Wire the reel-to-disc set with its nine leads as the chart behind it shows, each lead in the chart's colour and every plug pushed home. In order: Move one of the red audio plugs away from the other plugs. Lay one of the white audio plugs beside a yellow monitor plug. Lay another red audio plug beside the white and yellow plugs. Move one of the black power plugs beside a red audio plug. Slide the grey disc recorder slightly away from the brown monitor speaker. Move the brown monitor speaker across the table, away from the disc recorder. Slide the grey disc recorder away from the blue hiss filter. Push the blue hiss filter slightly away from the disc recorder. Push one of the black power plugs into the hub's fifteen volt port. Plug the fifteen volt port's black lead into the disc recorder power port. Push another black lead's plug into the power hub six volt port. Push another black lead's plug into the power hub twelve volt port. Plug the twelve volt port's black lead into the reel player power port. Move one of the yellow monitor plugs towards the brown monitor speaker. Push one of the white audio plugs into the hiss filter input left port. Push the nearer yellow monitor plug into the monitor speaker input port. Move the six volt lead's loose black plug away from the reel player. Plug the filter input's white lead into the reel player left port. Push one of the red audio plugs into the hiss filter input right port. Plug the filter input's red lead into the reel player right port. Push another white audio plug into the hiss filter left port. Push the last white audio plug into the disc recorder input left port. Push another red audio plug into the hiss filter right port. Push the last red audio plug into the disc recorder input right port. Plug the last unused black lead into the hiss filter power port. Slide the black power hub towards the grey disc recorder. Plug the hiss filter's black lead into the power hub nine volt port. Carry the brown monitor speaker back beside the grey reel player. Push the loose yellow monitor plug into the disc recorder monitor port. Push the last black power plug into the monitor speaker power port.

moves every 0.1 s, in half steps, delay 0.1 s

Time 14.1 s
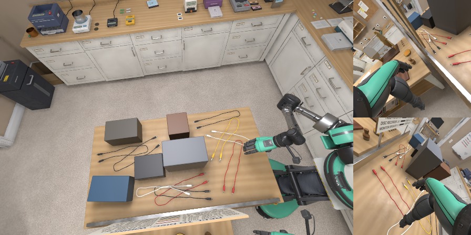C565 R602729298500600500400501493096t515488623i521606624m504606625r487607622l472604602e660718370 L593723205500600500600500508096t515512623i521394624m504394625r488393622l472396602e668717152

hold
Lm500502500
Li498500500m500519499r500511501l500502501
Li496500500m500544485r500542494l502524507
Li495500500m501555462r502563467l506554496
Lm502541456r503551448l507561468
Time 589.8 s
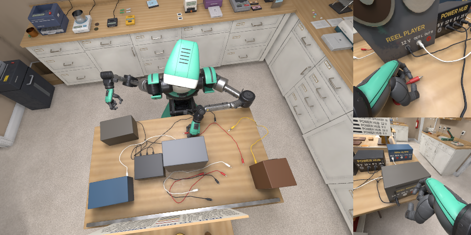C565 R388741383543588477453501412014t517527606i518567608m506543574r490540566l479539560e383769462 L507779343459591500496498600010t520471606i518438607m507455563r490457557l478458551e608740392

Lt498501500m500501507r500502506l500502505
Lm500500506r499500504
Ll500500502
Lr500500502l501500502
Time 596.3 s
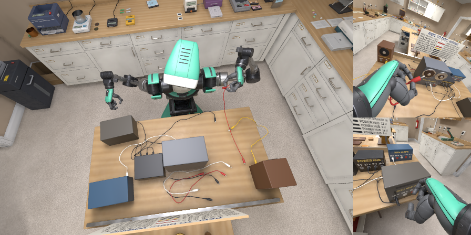C565 R388741383543588477453501412014t517527606i518567608m506543574r490540566l479539560e383770462 L559686376424556465457498590000t518464606i518443609m507455562r490456555l478458551e625732436

Lm500500501r500500501
L500498500 B500497500
B500491500
B501484500
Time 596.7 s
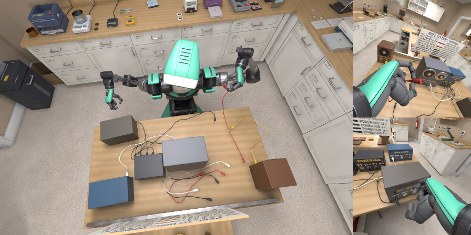C565 R388741383543588477453500412014t517527606i518567608m506543574r490540566l479539560e383770462 L559686376424556466457498590000t516465606i527445607m507454562r490456555l478457550e624732436

Lt505488493i494510494r500501500l500501501 B501478500
B500472500
B500466500
B500460500
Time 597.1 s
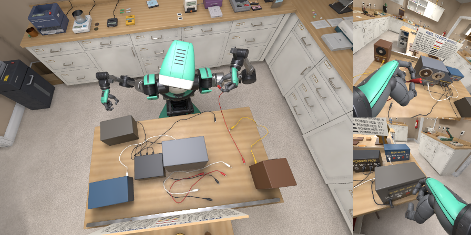C565 R379741382543588478453501412014t517527606i518567608m506543574r490540566l479539560e374770461 L550686375424556466457498590000t516465606i525445608m507454562r490457556l478458551e616732435

Lt505487492i496511493m500501501l501500500 B501455500
B501450500
B501446500
Lt504487493i501510494 B500442500
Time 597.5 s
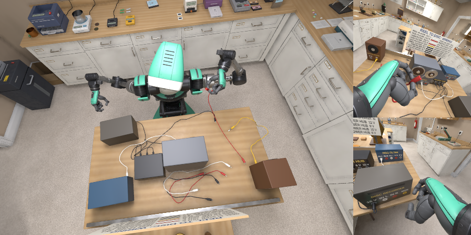C565 R358741379543588478453500412014t517527606i518567608m506543574r490540566l479539560e350770457 L529686372424556466457498590001t519465606i519444608m507455563r490457556l478458551e592732432

B500439499
B501437499
B501435500
B501434500
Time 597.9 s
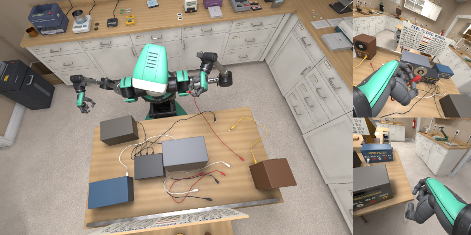C565 R335741377543588477452500412014t517527606i518567608m506543574r490540566l479539560e331770455 L507685370424556466458498591000t520465606i520443608m507455563r490457556l478458551e573732429

B501433500
B501433500
B501434500
B501436500
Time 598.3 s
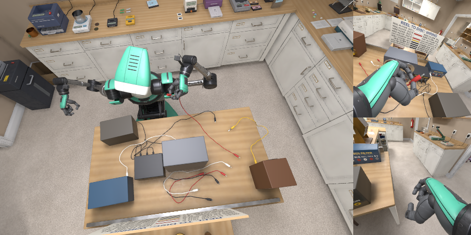C565 R308741373543588477452500412014t517527606i518567608m506543574r490540566l479539560e303770452 L479685366424556466458498591000t520465606i520443608m507455563r490457556l478458551e545732426

B501438500
B500440500
L501500502 B500444500
B500448500
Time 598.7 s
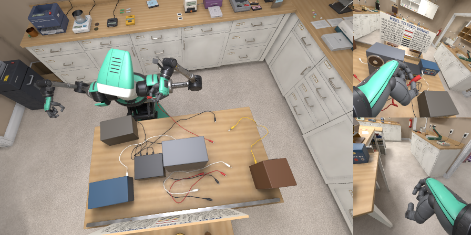C565 R279741369543588477452501412014t517527606i518567608m506543574r490540566l479539560e272770448 L450685362424556466458498591000t520465606i520443608m507455563r490457556l478458551e513732422

B501452499
B501457499
Lt501488493 B501463500
B500469500
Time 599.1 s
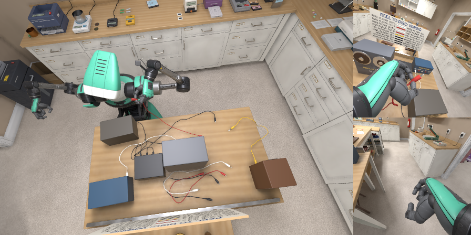C565 R261741367543587477452501412014t517527606i518567608m506543574r490540566l479539560e257770446 L433685360424556466458498591000t520465606i520443608m507455563r490457556l478458551e499732420

B500474500
B500481500
B500488500
B500494500
